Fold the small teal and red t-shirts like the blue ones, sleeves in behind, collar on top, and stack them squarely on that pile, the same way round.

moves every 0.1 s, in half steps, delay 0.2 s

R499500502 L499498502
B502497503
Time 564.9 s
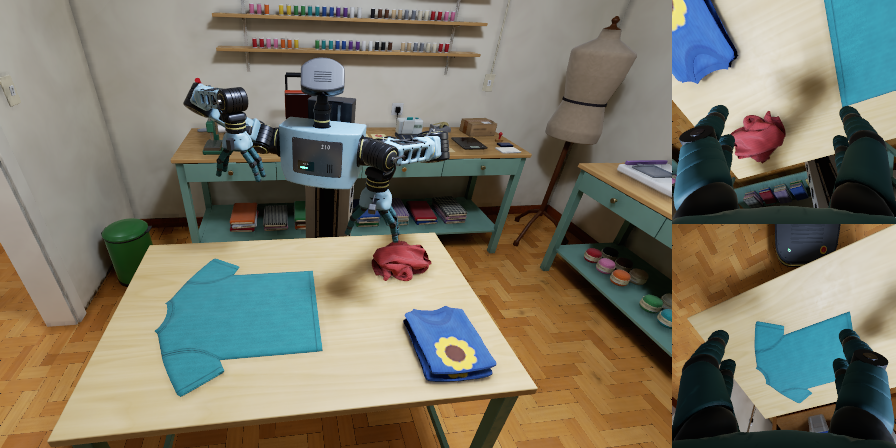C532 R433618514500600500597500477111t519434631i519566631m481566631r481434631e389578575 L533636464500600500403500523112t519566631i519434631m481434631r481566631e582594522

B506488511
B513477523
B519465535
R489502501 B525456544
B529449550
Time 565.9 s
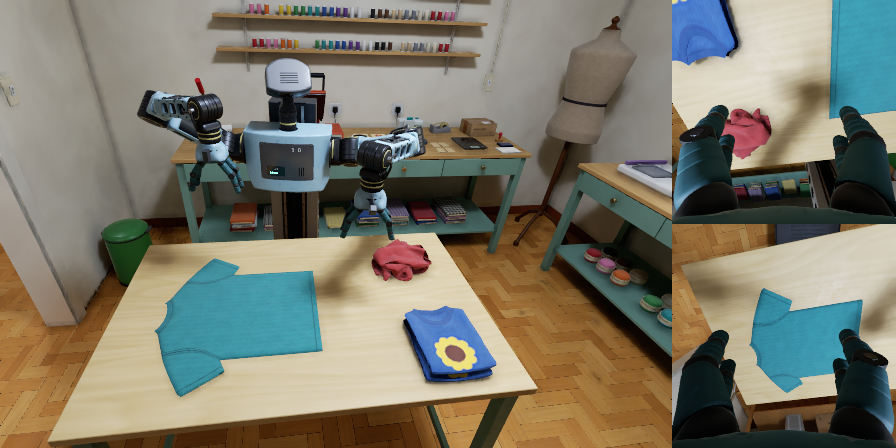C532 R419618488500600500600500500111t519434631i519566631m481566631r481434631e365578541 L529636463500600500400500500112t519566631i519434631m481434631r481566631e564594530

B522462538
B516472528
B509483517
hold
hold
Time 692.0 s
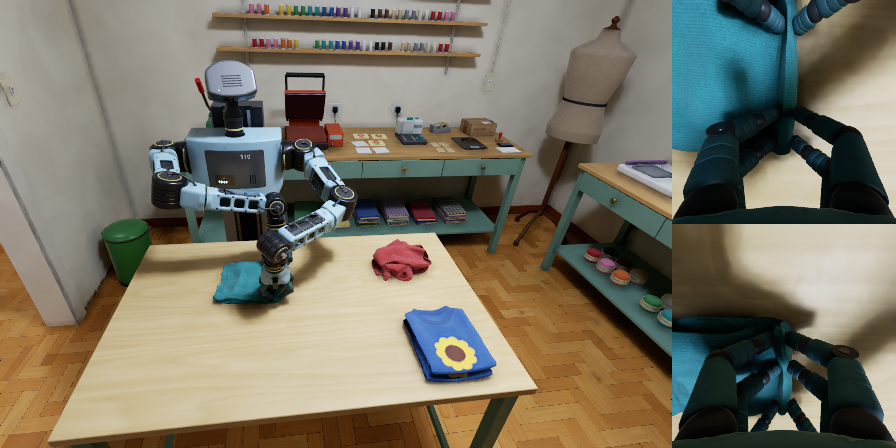C532 R461693492502599483599500513004t518487627i519507627m481510628r481490627e387621486 L464692461495596529599501513014t519516630i519487629m481483629r481514629e512638508

Rt501509498i500489495m500486494r500513495 Lt500488495i500517492m500521491r500481491
Lt500491497i500512495m500516494r500486494
Rt501516493i500479488m500476487r500523487 Lt500485494i500520489m500525488r500478488
Rt500518491i500475485m500473484r500526484 Lt500485493m500525487r500477487
Rt500521489i500471481m500468479r500530480 Lt500480489i500527482m500532481r500471481
Rt500521489i500470480m500467478r500531479 Lt500479488i500529480m500533479r500469479
Ri500470479
Rm500467477r500532478
Rt500522488 Li500529479m500533478r500469478
Lt500478488
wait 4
R498502499
L503502503
R498498499 L503498503
R497492501 L501492503
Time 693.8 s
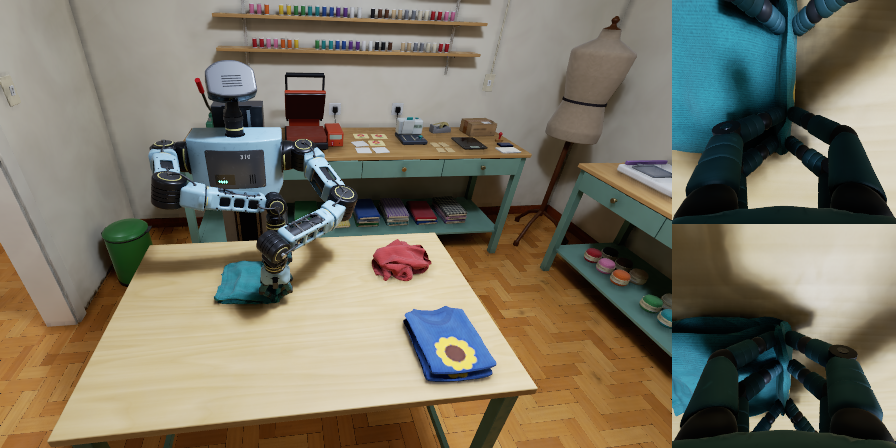C532 R461692492502599483599500513003t518488628i519507628m481510629r481491628e387621486 L464692462496596529599501513000t519510629i519494627m481488628r481508628e512638508

R497486501 L499486502
R496480501497500501500 L497478501
R493472502 L495470503499502502500
R491464501499500502500 L493464502
R489456503499500502500 L491458501499500504500e500480494
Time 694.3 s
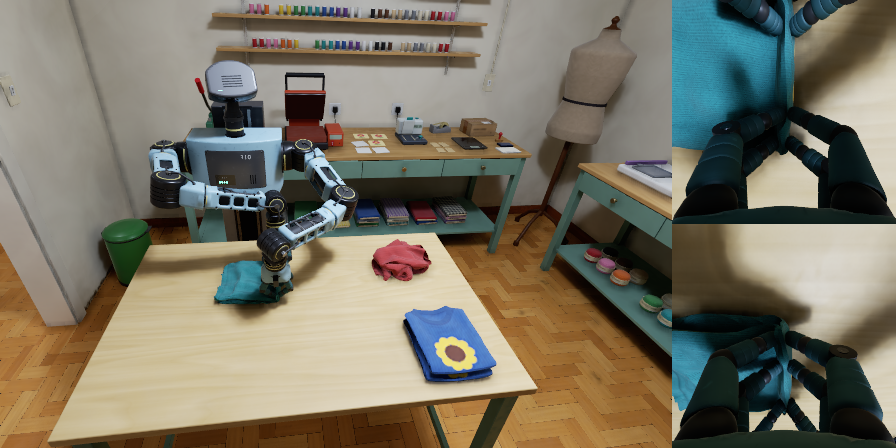C532 R461690492502598483599500513003t518488628i519507628m481510629r481491628e386620486 L465690462496596529599500514000t519510629i519494627m481488628r481508628e512638508

R487452500501500504500e494472500 L487452500e498476493
R487448500499500504500 L485446500501500504500e496476492
R485444500500500506500 L484442499501500504500e496468492
R481438500498500506500 L482438498500500506500e496464492
R475434499500498508500 L477434499500500508500e496460492
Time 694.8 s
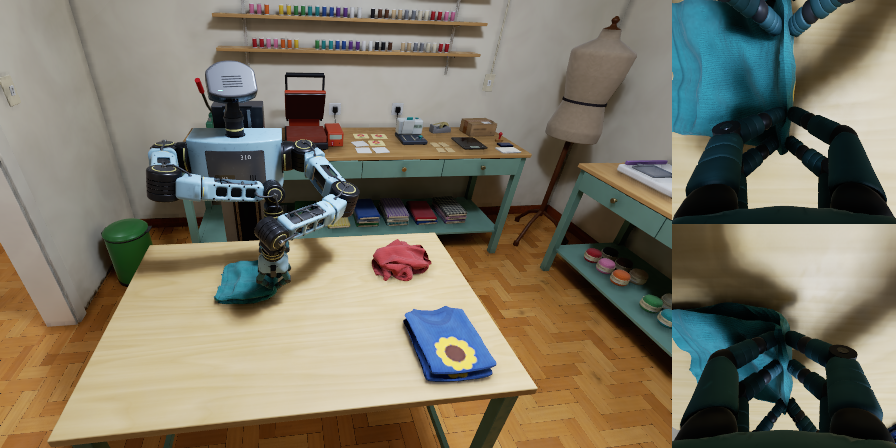C532 R459681491500598482599503513003t518488628i519507628m481510629r481491628e385615486 L463680461493596529599503513000t519510629i519494627m481488628r481508628e512634507

R469428499499498510500 L473428500499500510500e491460489
R465424497498498512500 L467424498499498510500e490452491
R463422497498498514500 L465422497498498512500e488454490
R461420496498498514500 L463420497498498514500
R461422496498498514500 L463420497498498514500
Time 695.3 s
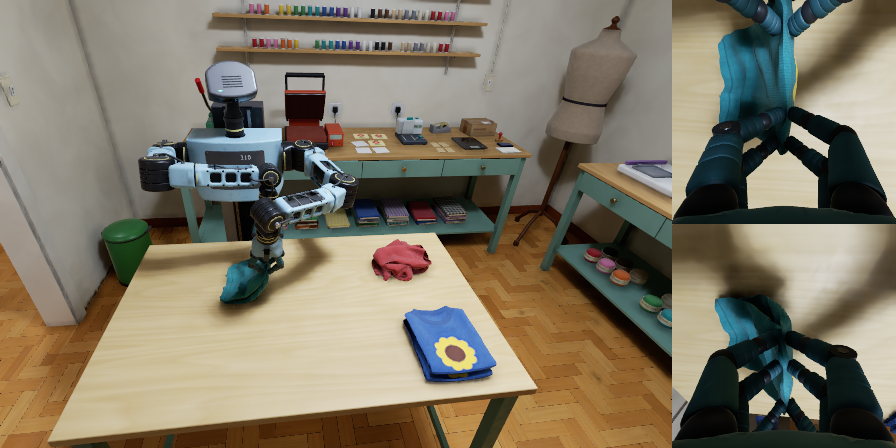C532 R453666491494598482599509514003t518488628i519507628m481510629r481491628e382608486 L458666461487595528599509514000t519510629i519494627m481488629r481507628e511626505

R461422498498498514500 L465422497498496514500
R463426497498496514500e487446515 L469426499498496514500m500534478
R465428497498496514500e487438521 L471428499498494514500
R466430496498494514500e487428529 L473428498498494514500i500530479
R466430496497492516500e485428533 L476428497498492514500m500534477
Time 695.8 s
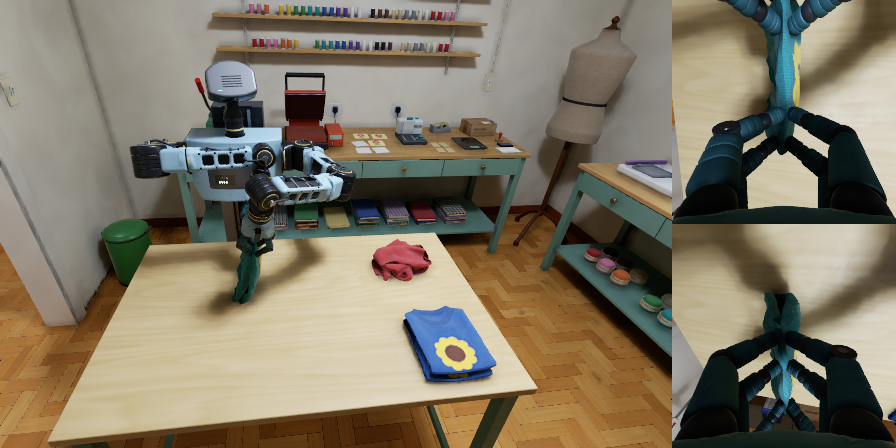C532 R445650490485597480597518516003t518488628i519507628m481509629r481490629e379599487 L450650460477594526597519516000t519510629i519494627m481488629r481507628e509618504

R466430494498488514500e484428537 L478430495498488514500
R466432494496486513500e482434536 L482434497496486513500
R471444493496484511500e483446533 L488444498496484511500
R477456493496484511500e488464524 L494456498497484510500
R485474495498488508500 L498474499498488508500
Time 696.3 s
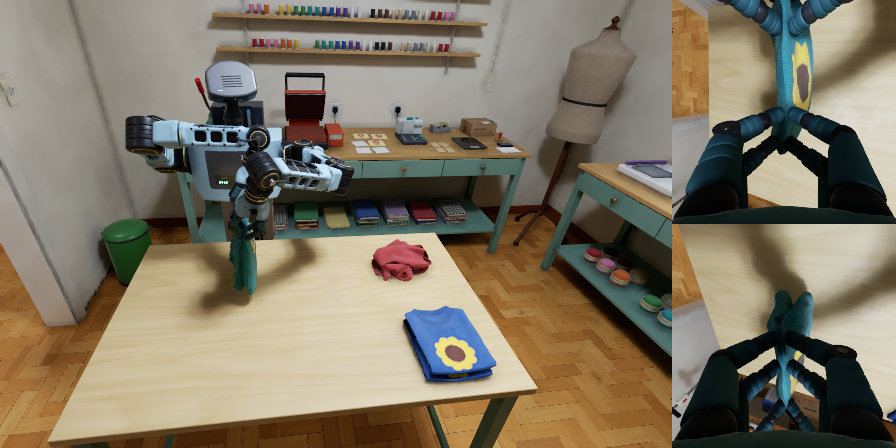C532 R438636488477594476593528522002t518488628i519507628m481509629r481490629e375584494 L446635459466592522593529522000t519510629i519494628m481488629r481507628e507614503

hold
hold
R497498501499498502500
hold
hold
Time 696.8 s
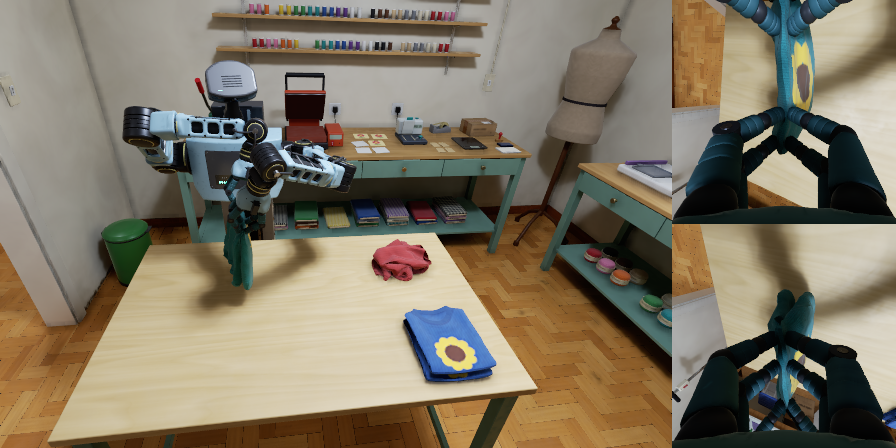C532 R436631487475593474590532528002t518488628i519507628m481509629r481490629e373579497 L445631458461590519590533528000t519510629i519494628m481488629r481507628e508612504

hold
hold
R496496501499494502500e499494504 L502496501499492502500
R492494498498486506500e497488510 L506492500498486506500
R489490494498480508500e493480515 L510490501498480508500
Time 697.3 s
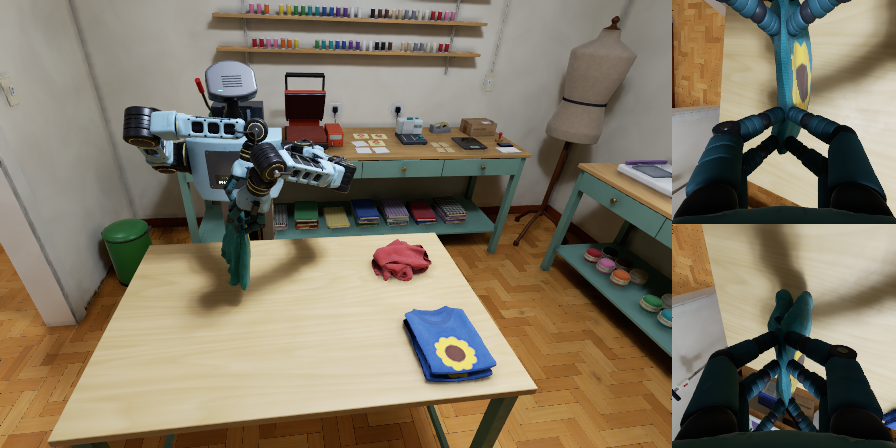C532 R436631487475593473590533529002t518488628i519507628m481509629r481490629e374579497 L445631458461590519590533528000t519510629i519494628m481488629r481507628e508612504

R490490493498478508500e492484512 L512488502498478508500
R490490491496478507500 L514490502496476507500
R491490489496476507500 L514490502496476507500
R489492488496474507500 L515490500496474507500
R489492488496472507500 L516490503496474507500
